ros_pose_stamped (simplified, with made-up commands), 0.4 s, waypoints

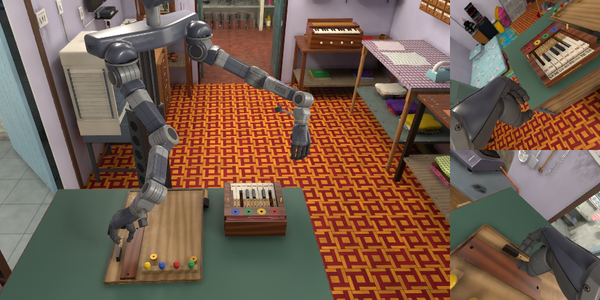R 423 -535 903, -5 -5 -100, -68 -73 7, 20, tips 15 29 125, 24 64 125, 7 64 125, -10 40 66, -21 39 60. L 647 198 991, -13 5 -99, -64 76 12, 20, tips 15 -29 124, 21 -64 125, 4 -64 126, -12 -65 122, -28 -67 109. Base. Camera 1282 -954 1890, -55 62 -56, 75 67 0
right_pose: {position: {x: 0.4228, y: -0.5346, z: 0.9025}, orientation: {x: 0.929, y: -0.369, z: -0.016, w: 0.033}}
right_gripper: {position: 0.0198}
right_thumb: {thumb_x: 0.0154, thumb_y: 0.0293, thumb_z: 0.1247}
right_index: {index_x: 0.0239, index_y: 0.0639, index_z: 0.1254}
right_middle: {middle_x: 0.0067, middle_y: 0.0642, middle_z: 0.1249}
right_ring: {ring_x: -0.0098, ring_y: 0.0401, ring_z: 0.0662}
right_little: {little_x: -0.0213, little_y: 0.0386, little_z: 0.0597}
left_pose: {position: {x: 0.6470, y: 0.1979, z: 0.9907}, orientation: {x: 0.343, y: -0.937, z: -0.045, w: 0.055}}
left_gripper: {position: 0.0201}
left_thumb: {thumb_x: 0.0148, thumb_y: -0.0291, thumb_z: 0.1244}
left_index: {index_x: 0.0209, index_y: -0.0641, index_z: 0.1250}
left_middle: {middle_x: 0.0041, middle_y: -0.0643, middle_z: 0.1255}
left_ring: {ring_x: -0.0124, ring_y: -0.0649, ring_z: 0.1217}
left_little: {little_x: -0.0276, little_y: -0.0673, little_z: 0.1094}
base: {forward: 0.0000, left: 0.0000, turn_left: 0.000}

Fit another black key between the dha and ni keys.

right_pose: {position: {x: 0.4107, y: -0.5590, z: 0.8756}, orientation: {x: 0.929, y: -0.369, z: -0.016, w: 0.033}}
right_gripper: {position: 0.0206}
right_thumb: {thumb_x: 0.0155, thumb_y: 0.0290, thumb_z: 0.1247}
right_index: {index_x: 0.0239, index_y: 0.0647, index_z: 0.1254}
right_ring: {ring_x: -0.0099, ring_y: 0.0401, ring_z: 0.0656}
right_little: {little_x: -0.0207, little_y: 0.0388, little_z: 0.0591}
left_pose: {position: {x: 0.6469, y: 0.1977, z: 0.9907}, orientation: {x: 0.343, y: -0.937, z: -0.044, w: 0.055}}
left_gripper: {position: 0.0197}
left_thumb: {thumb_x: 0.0146, thumb_y: -0.0297, thumb_z: 0.1248}
left_index: {index_x: 0.0209, index_y: -0.0643, index_z: 0.1251}
left_middle: {middle_x: 0.0042, middle_y: -0.0650, middle_z: 0.1249}
left_little: {little_x: -0.0276, little_y: -0.0674, little_z: 0.1094}
base: {forward: 0.0000, left: 0.0002, turn_left: 0.000}
